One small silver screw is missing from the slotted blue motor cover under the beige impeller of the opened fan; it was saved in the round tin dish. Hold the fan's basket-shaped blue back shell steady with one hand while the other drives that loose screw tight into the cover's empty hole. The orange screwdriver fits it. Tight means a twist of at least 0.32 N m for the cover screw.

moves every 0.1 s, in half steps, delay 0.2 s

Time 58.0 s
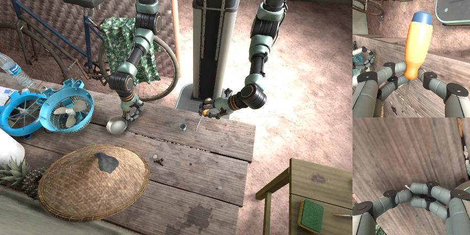C558 R445702377500600500439500421000t500492630i512507631m488505630e468633453 L525689370432571520568571480011t500516644i512486646m488490646e586633433

Ri500497499m500498500
Rt500502500i500498500m500499501
hold
hold
hold
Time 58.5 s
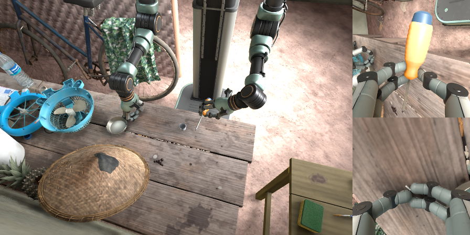C558 R445702377500600500439500421000t500492629i512507631m488504630e468633453 L525689370432571520568571480011t500516644i512486646m488490646e586633433

hold
R500498500
R500496500
R500494500
R500494502
R500494502
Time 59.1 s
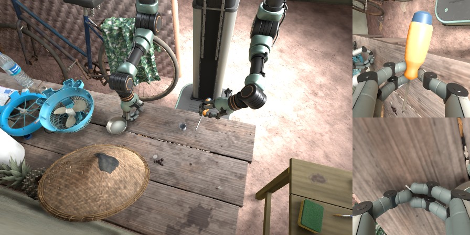C558 R445702377500600501439500421000t500492630i512507631m488504630e468633453 L525690370432571520568571480011t500516644i512486646m488490646e586633433

R500494502
hold
hold
hold
hold
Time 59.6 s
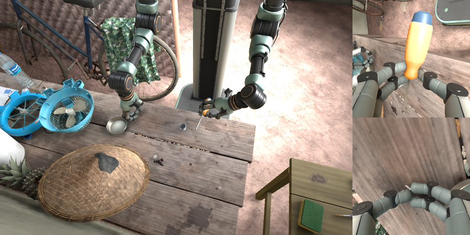C558 R445701377500600500439500421000t500492630i512507631m488504630e468633453 L525689370432571520568571480011t500516644i512486646m488490646e586633433

hold
hold
Rt500501499
Rm500501500
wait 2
R500488502 L496496503503502504500
R502480502500500498500 L491496506507504505500
R509478496501502494500 L483496507513508506500
R519480492503506491500 L477498510518510509500
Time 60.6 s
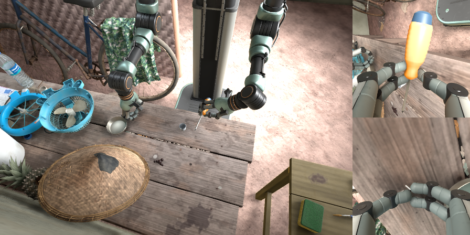C558 R445698377501600500439501421000t500492630i512507631m488505630e468633453 L523689370431569524566573481011t500516644i512486646m488490646e586633431

R528486487504510487500 L469496510523512512500
R536496485503510485500 L466498512527514513500
R538500485503510483500 L464496513527516515500
R540500483505512481500 L462494515529516515500
R538500485505512481500 L462494515529516515500
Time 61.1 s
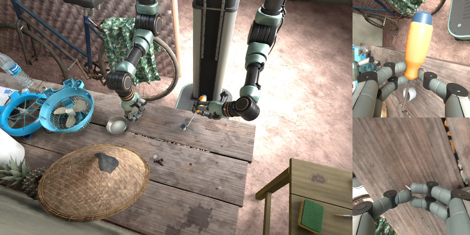C558 R453697374512599503434510426000t500492630i512507631m488505630e468632448 L515689373429554544556582490011t500516644i512486646m488490646e580633420

R538500485505512483500 L462496515527516515500
R536500485503510483500 L462498513525514514500
R536498485503510483500 L462498515520510511500
R534500488504508487500 L460498515514508508500
R531500490503506491500 L458502516509506504500
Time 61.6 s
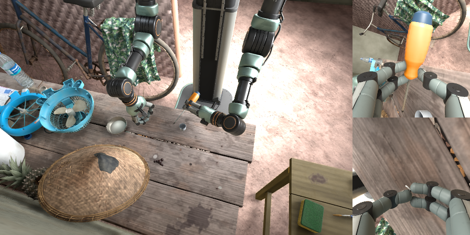C558 R463697369528596505430524433000t500492630i512507631m488505630e469631443 L505687377430532564545589504011t500516644i512486646m488490646e571627403

R527498493 L458502516
R523500494500502498500 L460502515i500522489m500511495
R522500496 L466502512
R518500497 L475502509
L489500504
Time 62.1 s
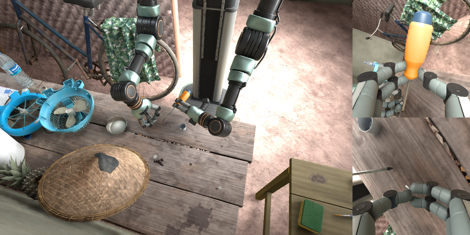C558 R470697367532595505429528436000t500492630i512507631m488505630e472630440 L494688381431528567543590507011t500516644i512486646m488490645e564623397

hold
hold
R504496501
R508494501
R510494498
R510494498
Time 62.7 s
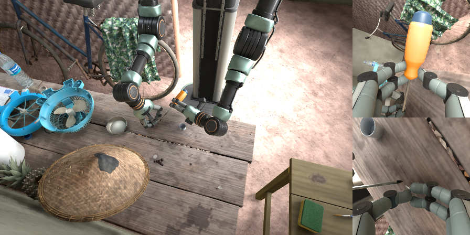C558 R471697367532595505429528436000t500492630i512507631m488505630e473630440 L493689381431528567543590506011t500516644i512486646m488490645e563622396

R510494498
R508494501
hold
hold
hold
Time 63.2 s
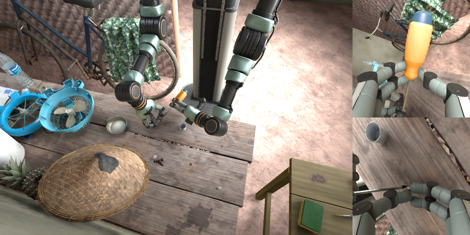C558 R473696366532595505429528436000t500492630i512507631m488505630e475630440 L493689381431528567543590506011t500516644i512486646m488490645e563622396

R502498500 L500498502
R504496499
hold
R502494502
R500494502
R500494502
hold
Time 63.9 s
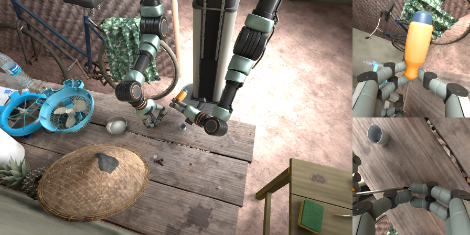C558 R474695366532595505429528436000t500492629i512507631m488505630e475630440 L492689381431528567543590506011t500516644i512486646m488490645e563622396

hold
R500498502
hold
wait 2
R500496502
R500494502
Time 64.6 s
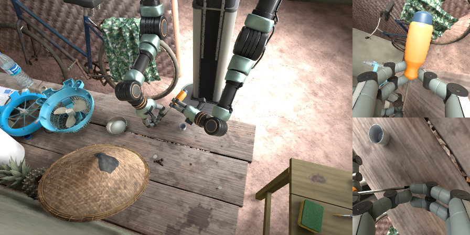C558 R474695366532595505429528436000t500493629i512506631m488505630e475630440 L492689381431528567543590506011t500516644i512486646m488490645e563622396

hold
R500496502
R500496502
R500496502
hold
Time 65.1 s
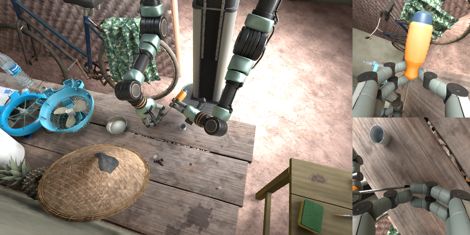C558 R474695366532595505429528436000t500493629i512506631m488505630e475630440 L492689381431528567543590506011t500516644i512486646m488490645e563622396

hold
hold
L510496500
Rt500498500i500502500m500502500 L518496497
Rt500494500i500506500m500506500 L528498495
Rt500492500i500508500m500508500 L529498493
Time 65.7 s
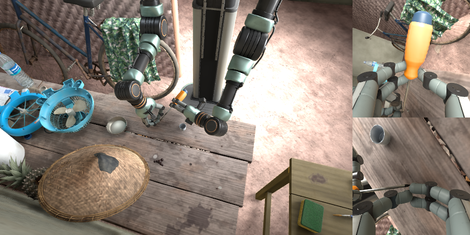C558 R474694366532595505429528436000t500493629i512505630m488505630e475630440 L494689381431528567543590506011t500516644i512486646m488490645e564623397

R498500500498496502500 L527498493
R496502501495492505500 L520496496
R494504499494486509500
R491506497490482514500 L504498501
R487508494489478516500
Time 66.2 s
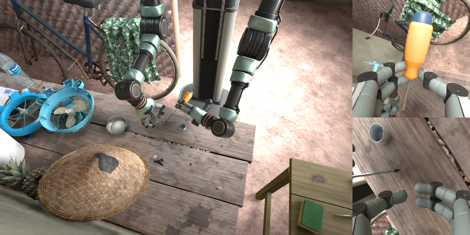C558 R473695366530595504431525432011t500485629i512513630m488513630e476630440 L500689379431528567543590506011t500516644i512486646m488490645e567624398

R485510497487476517500
R487508496489478516500
R489506498490480514500
R493504497492484510500
R496504501495490507500
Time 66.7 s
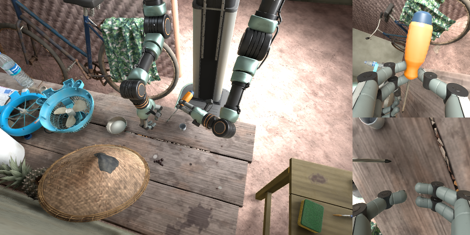C558 R469698364516599499443508418012t500485629i512514630m488514630e480631442 L500689379431528567543590506011t500516644i512486646m488490645e567624397

hold
R498498502 L500498502
hold
hold
R498502500498502502500
R496504501499502504500 L500498502502498498500
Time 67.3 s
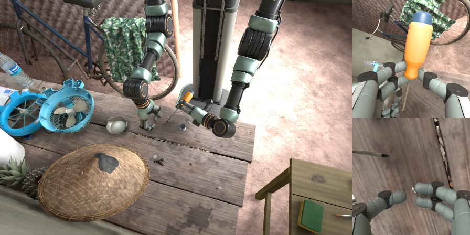C558 R468698364512599497448504415012t500485629i512514630m488514630e481631442 L500689379431528567543590506011t500516644i512486646m488490645e567624397

R496506501501504506500
R496506501501504506500 L500498502502500498500
R498506502501502504500 L500496502504500497500
R500506502501502504500 L500496502504498497500
R500506502 L500498502504498497500
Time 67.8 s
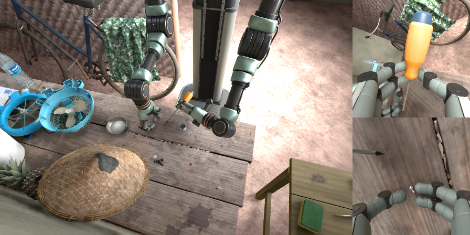C558 R467700364508600497446502416012t500485629i512514630m488514630e481631442 L500689379431528567545589508011t500516644i512486646m488490645e567624397

R500504500
L502498500502500498500
hold
hold
hold
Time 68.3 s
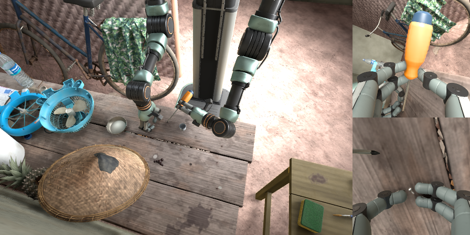C558 R467702364506600497445501416012t500485629i512514630m488514630e482630442 L500689379431528567546588511011t500516644i512486646m488490645e567624397

R501498504
R503498506
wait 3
Rt500505500i500495500m500495500
hold
hold
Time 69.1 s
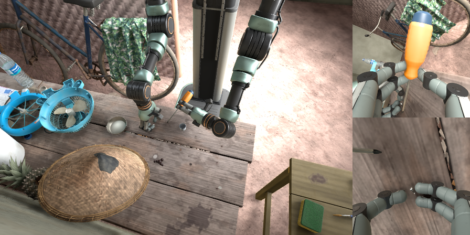C558 R467701364506600497445501416012t500485629i512513630m488513630e482631442 L500689379431528567546588511011t500516644i512486646m488490645e567624397

Rt500504501i500495500m500495500
Ri500495500m500495500
Rt500503500
Rt500500499i500499500m500499500
Rt500501499i500499500m500499500
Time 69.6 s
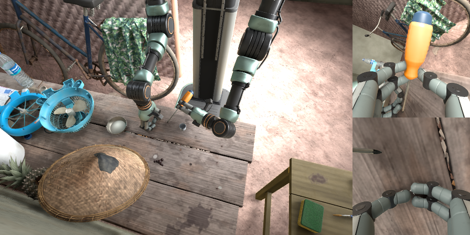C558 R467701364506600497445501416000t500492630i512506631m488506630e482631442 L500689379431528567546588511011t500516644i512486646m488490645e567624397

hold
hold
R494498501
R488498502500500502500
R484498503501500504500
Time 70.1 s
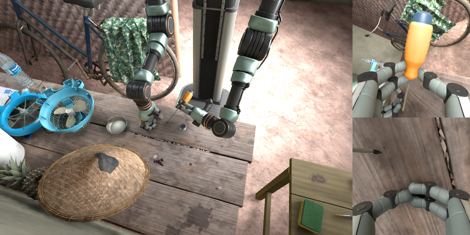C558 R466701364506600497445501416000t500493629i512505631m488505630e482631442 L500689379431528567546588511011t500516644i512486646m488490645e567624397

R484498503
R484498503503500504500
R484498503
R484498503501500504500
R484498503
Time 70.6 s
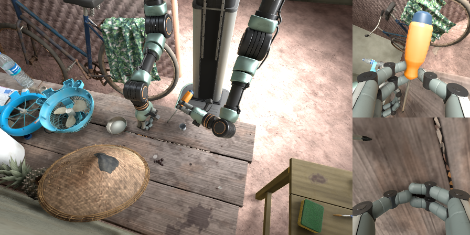C558 R462701365504600499445501416000t500493629i512505631m488505630e479631442 L500689379431528567546588511011t500516644i512486646m488490645e567624397

R484498503501500504500
R484498501
R486498501501500504500
R488498502
R494496503
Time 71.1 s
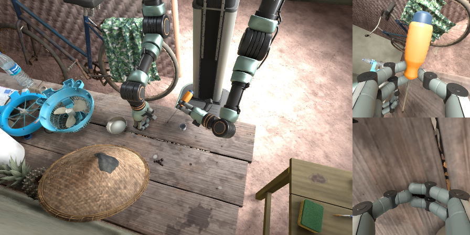C558 R458702365500600500445500416000t500493629i512505631m488505630e477631441 L500689379431528567546588511011t500516644i512486646m488490645e567624397

R501494504
R505490503
R504486501
R502486502
R502488502
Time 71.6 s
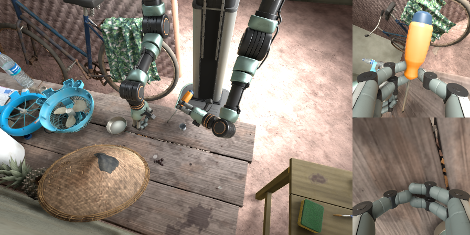C558 R458700365500600500445500416000t500493629i512505631m488505630e477631442 L500689379431528567546588511011t500516644i512486646m488490645e567624397

hold
hold
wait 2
Rt500497500i500504500m500504500
Rt500493501i500508500m500508500
Rt500493501i500509500m500509500 Li500522490m500510496
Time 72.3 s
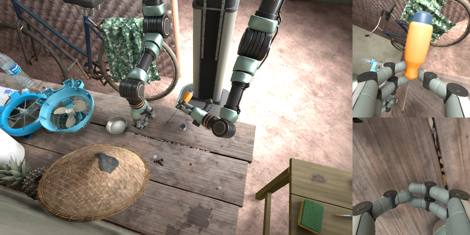C558 R458699365500600500445500416000t500492629i512505631m488505630e478631442 L500689379431528567546588511011t500516644i512486646m488490645e567624397

hold
hold
Rt500499500
hold
hold
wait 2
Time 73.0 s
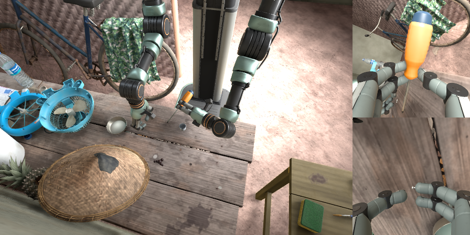C558 R458699365500600500445500416012t500485630i512514631m488514631e478631442 L500689379431528567546588511011t500516644i512486646m488490645e567624397

hold
R500498502500488500500
R500498502500476500500
R500498502500462500500
R500498502500448500500
R500498502500432500500
R500498502500422500500
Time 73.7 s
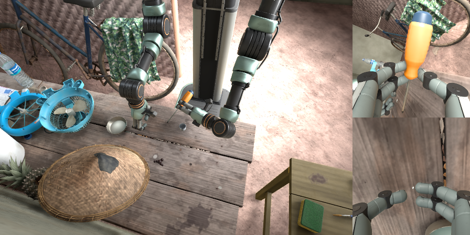C558 R458699365500600500469500405012t500485630i512514631m488514631e478631442 L500689379431528567546588511011t500516644i512486646m488490645e567624397

R500498502500416500500
R500498502500414500500
R500498502500414500500
R500498502500416500500
R502500502500414500500
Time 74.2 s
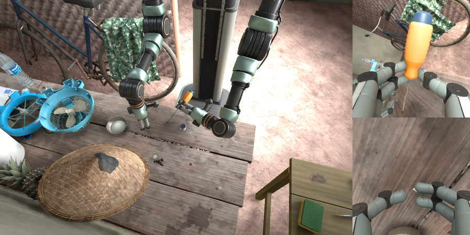C558 R458699365500600500542500409012t500485630i512514631m488514631e478631442 L500689379431528567546588511011t500516644i512486646m488490645e567624397

R502500502500414500500
R500498502500420500500
R500498502498430500500
R500498502498442500500
R502500502500456500500
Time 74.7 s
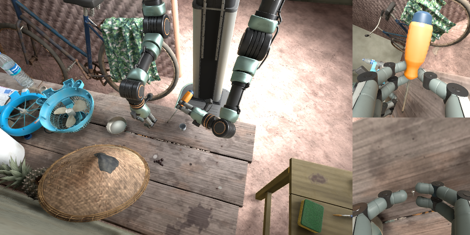C558 R458699365500600500592500460012t500485630i512514631m488514631e478631442 L500689379431528567546588511011t500516644i512486646m488490645e567624397

R500502502500474500500
R500506502500486500500
R500510502
R500508502
R500504502
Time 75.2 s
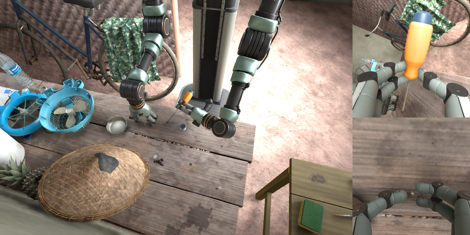C558 R458700365500600500598500482012t500485630i512514631m488514631e478631442 L500689379431528567546588511011t500516644i512486646m488490645e567624397

hold
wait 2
R502500502
R502502502
hold
hold
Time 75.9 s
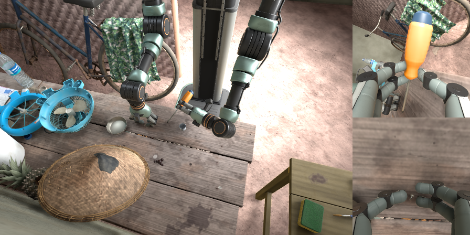C558 R458702366500600500598500482012t500485630i512514631m488514631e478631442 L500689379431528567546588511011t500516644i512486646m488490645e567624397

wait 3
R502500500
hold
hold
R500498502
Rt500504500i500496500m500496500
Rt500505500i500495500m500495500
Rt500505500i500495500m500495500
Rt500504500i500495500m500495500
